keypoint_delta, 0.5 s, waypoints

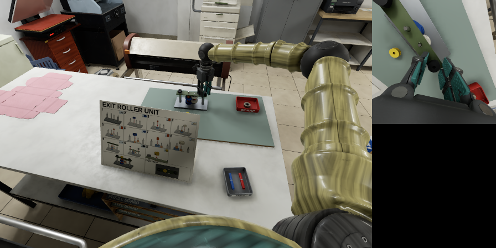R 103 607 850, 0 100 0, 86 0 51, 35. Base. Head -24 46. Camera 721, 0 72 70, 100 0 0

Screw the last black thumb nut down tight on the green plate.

R499500500548500473454501527 B500500500 E500500
